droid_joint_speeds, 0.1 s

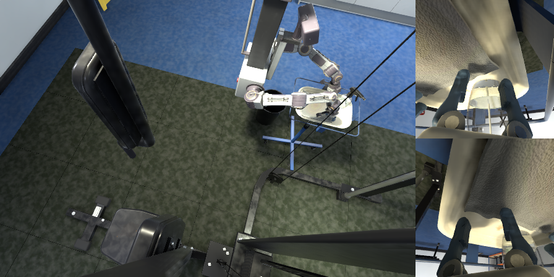R joints 116 3 45 53 44 -35 -69, 578 -99 156, 34 17 -93, -68 73 -12, 44. L joints 115 -3 44 48 44 -37 -66, 578 65 159, 34 -17 -93, 68 73 12, 44. Torso joints 151. Base. Camera -40 -1083 1526, -9 39 -92, 96 28 3

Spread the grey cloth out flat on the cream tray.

[0.37, 0.25, 0.44, 0.52, 0.61, 0.14, 0.26, 0.38, 0.46, 0.24, 0.33, 0.65, 0.48, 0.11, 0.37, 0.39, 0.000, 0.000, 0.000, 0.00]
